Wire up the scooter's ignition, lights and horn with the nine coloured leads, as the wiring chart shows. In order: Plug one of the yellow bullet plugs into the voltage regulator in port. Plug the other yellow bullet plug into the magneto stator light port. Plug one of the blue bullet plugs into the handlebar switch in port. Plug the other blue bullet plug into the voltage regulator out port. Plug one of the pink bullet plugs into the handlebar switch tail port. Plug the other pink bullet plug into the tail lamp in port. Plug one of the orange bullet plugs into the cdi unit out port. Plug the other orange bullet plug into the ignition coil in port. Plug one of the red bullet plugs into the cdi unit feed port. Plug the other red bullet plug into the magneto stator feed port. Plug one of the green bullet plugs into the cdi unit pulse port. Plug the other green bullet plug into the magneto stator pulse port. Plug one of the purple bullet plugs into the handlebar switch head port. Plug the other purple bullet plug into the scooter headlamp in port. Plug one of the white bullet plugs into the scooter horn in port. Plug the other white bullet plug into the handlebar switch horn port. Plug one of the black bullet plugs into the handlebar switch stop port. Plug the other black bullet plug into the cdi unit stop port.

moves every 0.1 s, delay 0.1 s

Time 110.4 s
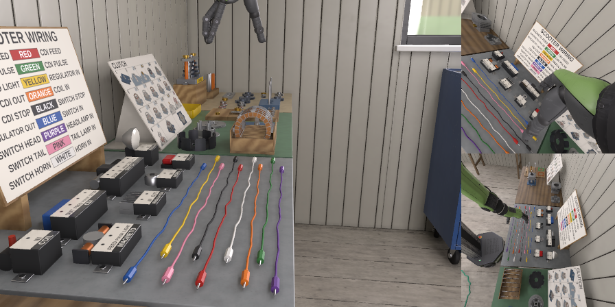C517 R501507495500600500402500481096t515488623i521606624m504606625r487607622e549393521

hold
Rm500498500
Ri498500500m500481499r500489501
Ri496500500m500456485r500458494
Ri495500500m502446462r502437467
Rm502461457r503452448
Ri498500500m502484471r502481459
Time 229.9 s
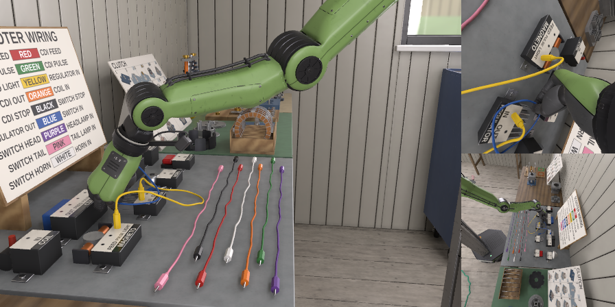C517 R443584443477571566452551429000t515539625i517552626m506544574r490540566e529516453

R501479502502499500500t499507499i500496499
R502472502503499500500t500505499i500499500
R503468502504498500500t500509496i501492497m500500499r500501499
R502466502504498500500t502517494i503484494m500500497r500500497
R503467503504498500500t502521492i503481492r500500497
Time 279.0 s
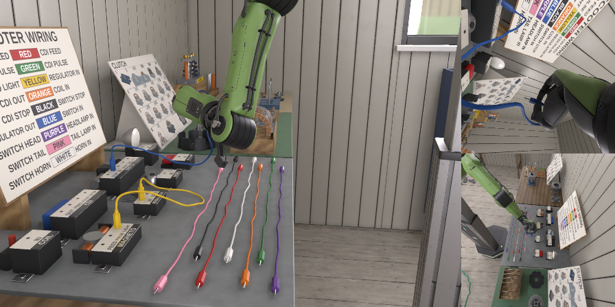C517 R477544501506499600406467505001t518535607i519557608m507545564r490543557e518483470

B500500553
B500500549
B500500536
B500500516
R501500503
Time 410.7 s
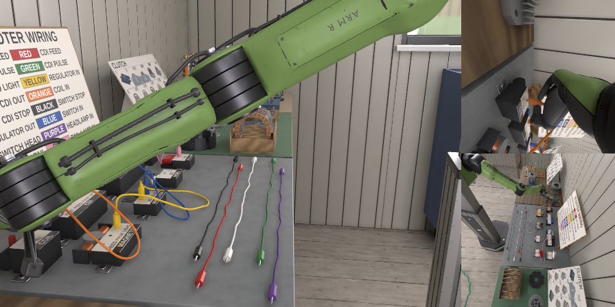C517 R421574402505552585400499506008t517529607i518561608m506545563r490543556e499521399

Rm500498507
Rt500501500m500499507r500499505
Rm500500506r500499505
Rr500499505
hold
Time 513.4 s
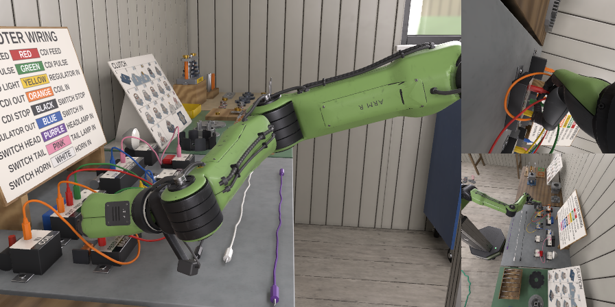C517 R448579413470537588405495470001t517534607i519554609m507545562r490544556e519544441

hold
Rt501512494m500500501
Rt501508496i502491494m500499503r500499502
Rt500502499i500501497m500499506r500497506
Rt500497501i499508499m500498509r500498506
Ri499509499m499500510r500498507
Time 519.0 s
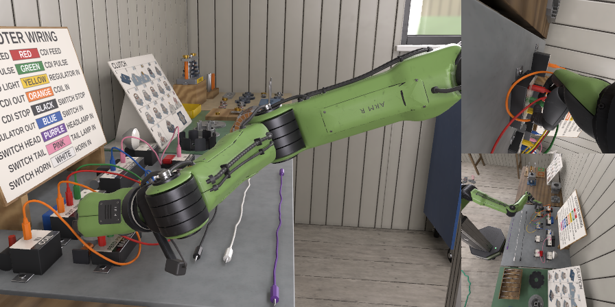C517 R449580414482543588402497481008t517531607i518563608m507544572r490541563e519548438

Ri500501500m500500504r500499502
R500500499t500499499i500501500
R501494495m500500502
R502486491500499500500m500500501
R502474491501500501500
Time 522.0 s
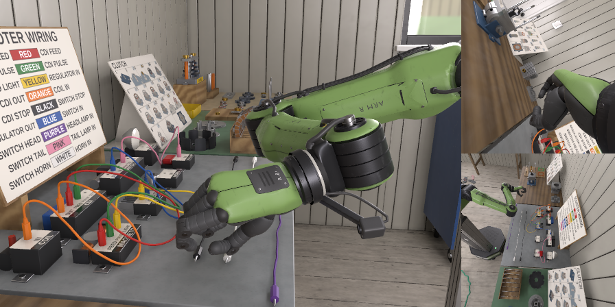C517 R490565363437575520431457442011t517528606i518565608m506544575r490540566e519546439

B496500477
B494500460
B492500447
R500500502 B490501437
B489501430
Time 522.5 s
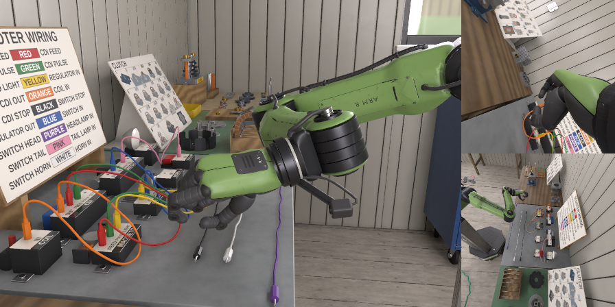C517 R485565385440575527424457451011t517528606i518565608m506544575r490540566e523546454

B489501428
B489501431
B490501437
B492500447
B494500461
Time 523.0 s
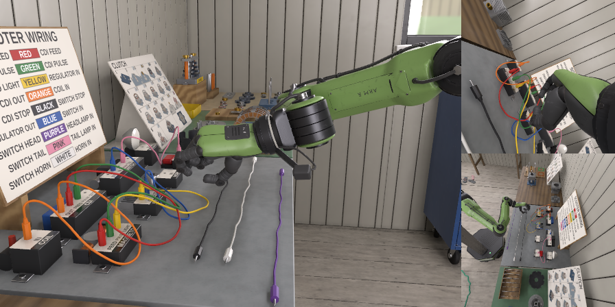C517 R484565431448575542414457472011t517528606i518565608m506544575r490540566e538545489

B496500476
R500500498
R500499498
hold
hold
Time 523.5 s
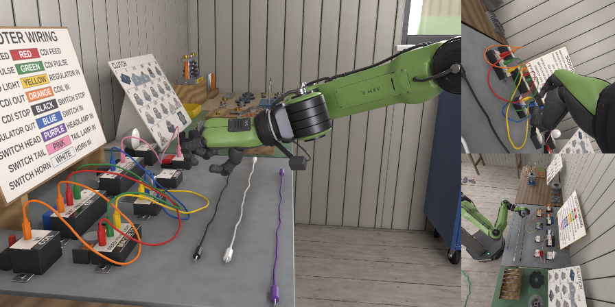C517 R485565441451575545413457477011t517528606i518565608m506544575r490540566e544546498

hold
R504502493496498500500
R507504485492496500500
R510505478488495500500
R512505475486494499500
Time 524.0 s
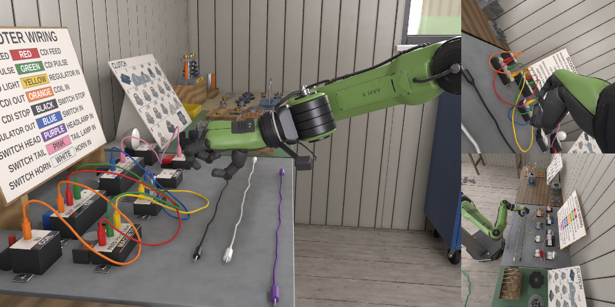C517 R487566436450578537414455477011t517528606i518565608m506544575r490540566e544547498

R513506473484494499500
R514506472483494498500
R514507472483495497500
R514507473484495497500
R514506474484496497500
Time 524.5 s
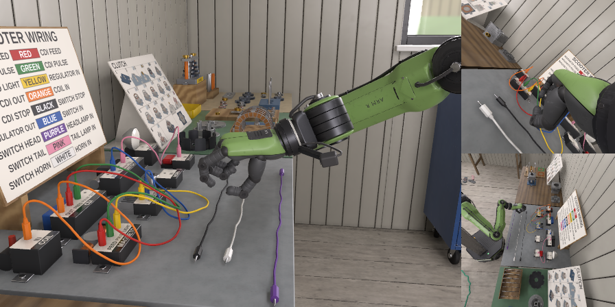C517 R494570421451587507414452482011t517528606i518565608m506544575r490540566e548558494

R514506474483497496500
R513506473483498495500
R513507474483499494500
R513507474484500493500
R513507475485501492500
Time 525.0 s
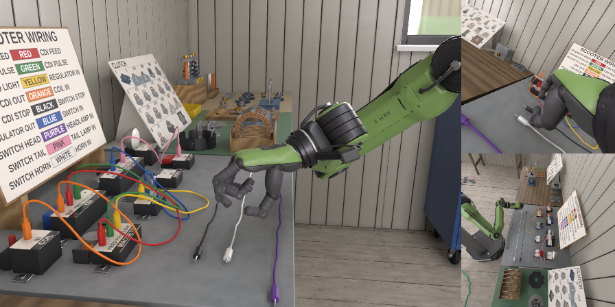C517 R502573406459588478410456493011t517528606i518565608m506544575r490540566e554572486

R513507474485502491500
R513508474486503490500
R512509474488503489500
R512510474489503488500
R512511476491502489500
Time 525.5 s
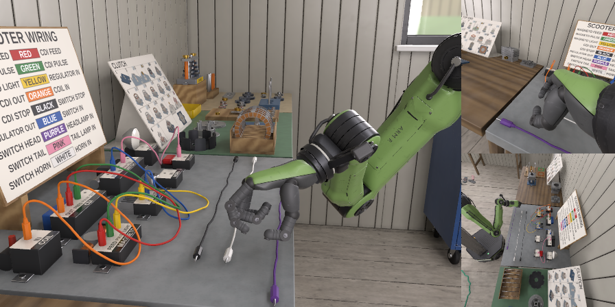C517 R509577391474586457404474506011t517528606i518565608m506544575r490540566e563587469

R510510479493502490500
R509509482495501491500
R508507484497501492500
R505504491
R502501497
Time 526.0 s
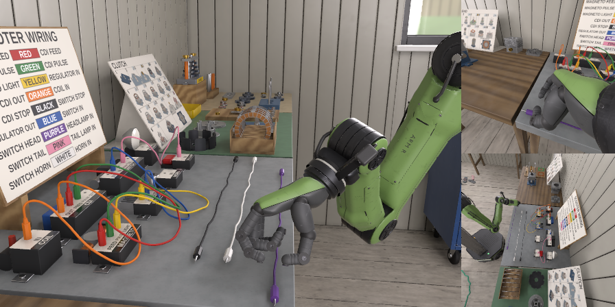C517 R515582381487585449401491511011t517528606i518565608m506544575r490540566e570594453

R501500500500500500500
hold
R500502499
R499509498499500500500
R499517496499499499500
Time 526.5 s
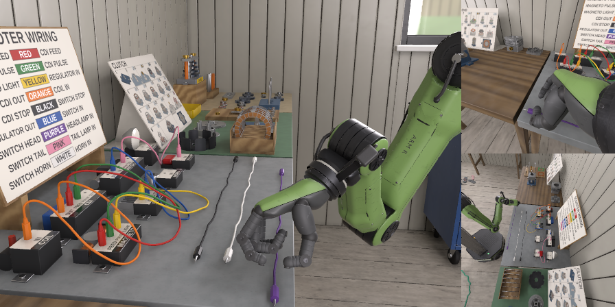C517 R515583381487585449401492511011t517528606i518565608m506544575r490540566e570594452

R500521496499499499500
R500521497499499499500
R500516498
R500511499500499500500
R500506500
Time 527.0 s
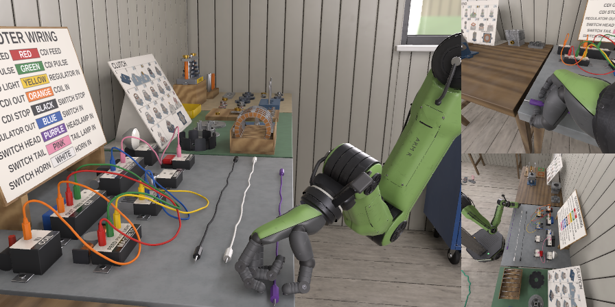C517 R515592379490584447401494509011t517528606i518565608m506544575r490540566e576596455

hold
Rt499499502
Rt499502502i500496500
Rt499503502i500495500
Rt499503501i500495500
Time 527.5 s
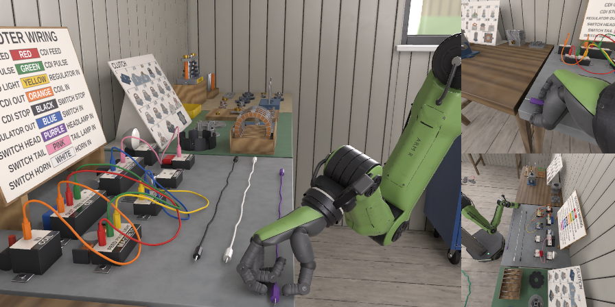C517 R515592379490584447401494508008t518531605i518563608m506544575r490540566e576596455

Rt499503501i501495500
Ri501495500
Rt499502501i501495500
Rt499499500i500498499
Rt499504498i501494496m500500498r500500498
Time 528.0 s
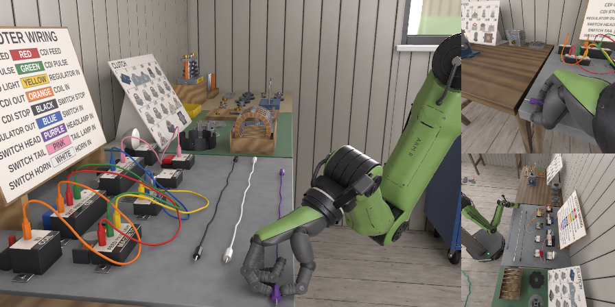C517 R515592379490584447401494508002t519534606i519557609m506544575r490540566e576597455

Rt500508497i502491495m500500497r500500497
Rt500509497i502491495m500500497r500500497
R499502501i501491495m500500497r500500497
R498499500m500500497r500500497
R498494500t499509496m500500497r500500497
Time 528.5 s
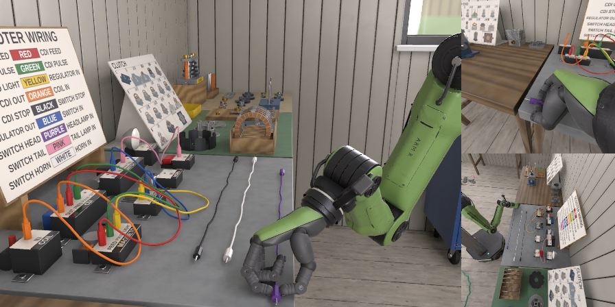C517 R515593379490584447401494509001t519534605i519556607m506544570r490540562e576597455

R499487500500501500500t499507497i501492496m500500497r500500497
R500481501500501501500t500504498i501495498m500500497r500501497
R501476500501501501500t500503498i501496498m500500497
R500474500m500500497
R500482500m500501498r500501499
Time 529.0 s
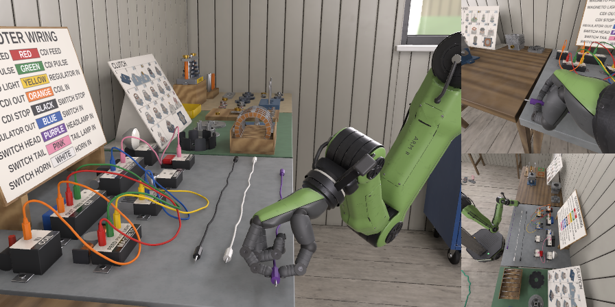C517 R515584379488585448401493510001t518534606i519556608m506544565r490541557e572595452

R500494500500500500500
R500499500500500500500
hold
hold
hold
R497497506497502503500
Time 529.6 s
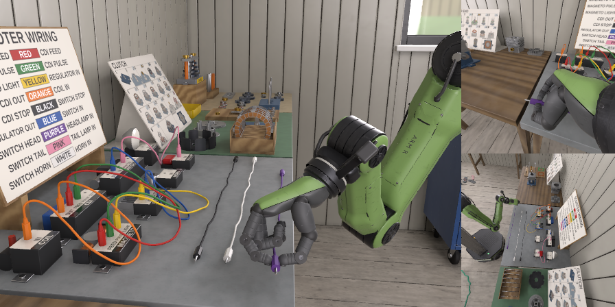C517 R514581379488585448401492511001t518534606i519556608m506545564r490542557e570594449

R494493513494503507500
R492488520492502511500
R491484525493501513500
R489484528498499514500
R487485528504497514500
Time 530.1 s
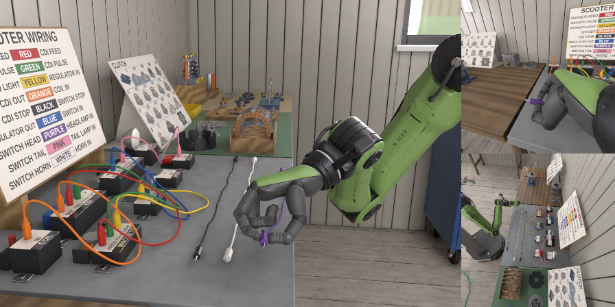C517 R510575388473576441404477515001t518534606i519556608m506545564r490542557e567590467

R486487526509496513500
R486489524513497511500
R485490523515499510500t501503499r500501500
R485490523516501509500
R484490523517503508500
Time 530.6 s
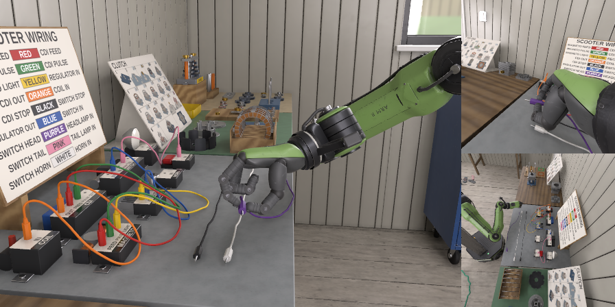C517 R502569402459579455411455503001t518534606i519556608m506545564r490543557e553565493

R483490523517504507500
R482490524516506507500
R482490525516507506500
R483489526516508505500
R482489527516509505500
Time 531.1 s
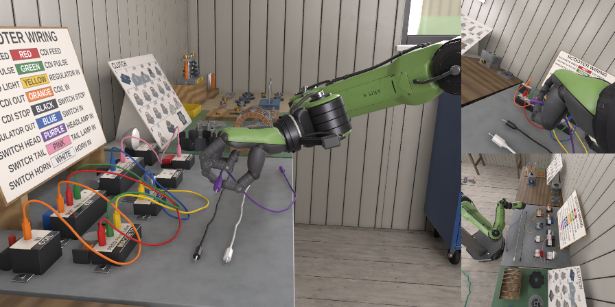C517 R492564416446583485417445496001t518534606i519556608m506545564r490543557e546548499

R482489527515510504500
R482489528515510504500
R482489529515511503500t501504498i501494497m500500499
R482489530515511502500i501495497
R482489530514512501500
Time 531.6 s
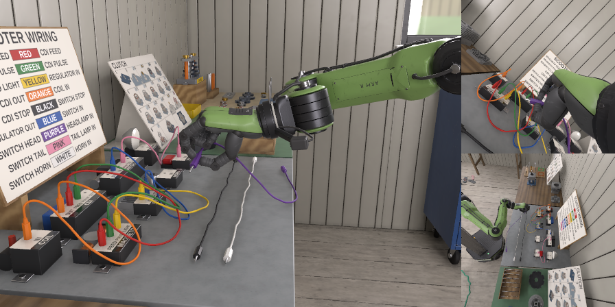C517 R482558432441579518420441495001t519534606i519556608m506545563r490543557e542539499

R482489531514512500500
R482490531515512498500
R482490532515511497500t500505498i501494497r500500499
R483491532514511496500t500506497
R483491533514511496500t500507497i501493496
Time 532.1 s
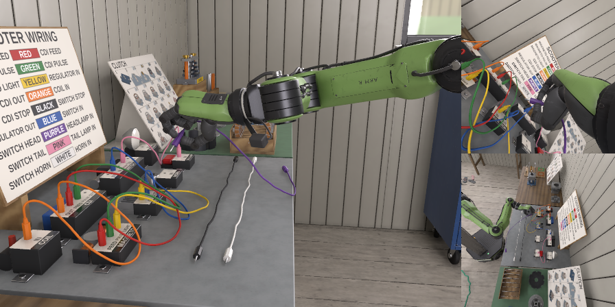C517 R472552450450571550417444496001t519534606i519556608m506545563r490543556e541538498

R482492534514511494500t501508496i501492495
R482492535514510493500t501509496i501491495
R481493536513509492500
R481494538513509491500
R480495539513508490500
